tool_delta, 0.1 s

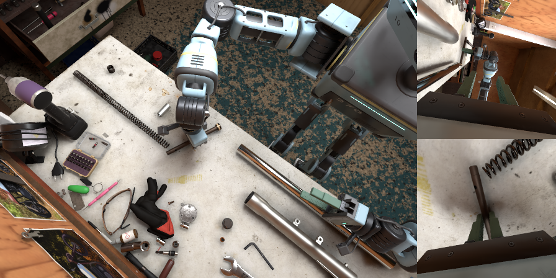R -17 766 283, 0 100 -1, -49 1 87, 14. L 299 635 88, -88 -6 47, 5 -100 -3, 46. Camera 779, 5 94 35, 100 -5 0

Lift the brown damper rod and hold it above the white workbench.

R500500500500500500486 L500500500
